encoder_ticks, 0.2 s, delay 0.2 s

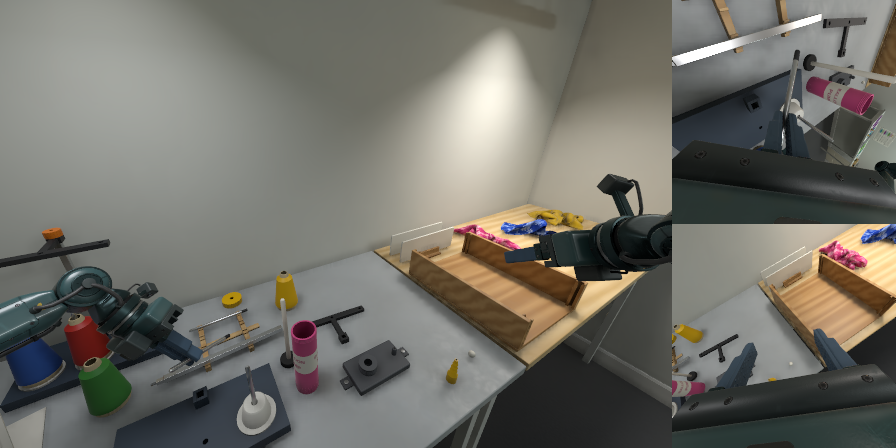R joints 15 74 10 123 -118 74 30, 485 -401 316, 79 0 -61, -1 -100 0, 80. L joints 66 60 -70 91 -68 71 22, 484 231 134, 1 -61 -79, -3 -79 61, 7. Torso joints 396. Base. Head -5 24. Camera 121 -8 558, 91 -8 -41, -9 -100 0
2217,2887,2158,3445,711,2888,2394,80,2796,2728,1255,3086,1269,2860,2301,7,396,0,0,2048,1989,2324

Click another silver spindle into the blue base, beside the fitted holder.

2217,2888,2158,3445,710,2888,2394,80,2786,2783,1259,3154,1352,2843,2557,0,396,0,0,2048,1989,2324
